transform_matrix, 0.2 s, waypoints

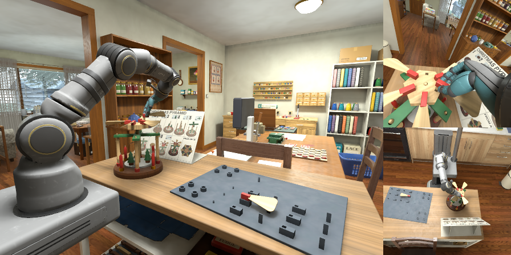R 530 147 1106, -36 22 -91, 55 83 -1, 8, tips 14 28 105, 20 48 105, 5 48 105. Base. Camera -138 -523 1190, 84 53 -16, 53 -85 0
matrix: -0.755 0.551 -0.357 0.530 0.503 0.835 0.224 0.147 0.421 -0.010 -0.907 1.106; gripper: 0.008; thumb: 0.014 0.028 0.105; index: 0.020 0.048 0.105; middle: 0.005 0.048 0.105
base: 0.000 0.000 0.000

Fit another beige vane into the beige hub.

matrix: -0.755 0.551 -0.357 0.528 0.503 0.835 0.224 0.146 0.421 -0.010 -0.907 1.106; gripper: 0.000; thumb: 0.015 0.037 0.102; index: 0.019 0.043 0.104; middle: 0.005 0.043 0.103
